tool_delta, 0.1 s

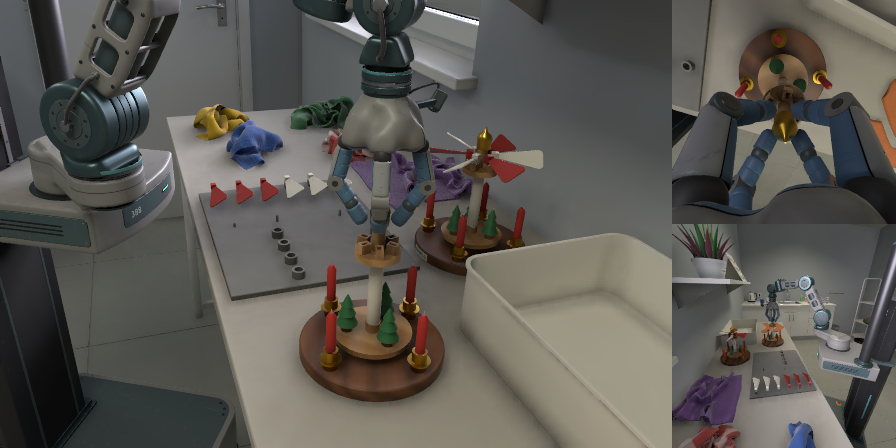R 66 333 690, 1 100 -1, -9 -1 -100, 30, tips 0 -25 157, 25 0 157, 0 24 157, -25 0 158. Base. Camera 563, 1 45 89, 100 -3 0

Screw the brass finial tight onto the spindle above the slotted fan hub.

R500501500501501447499t500500500i501500500m500500500r500500500 B500500500
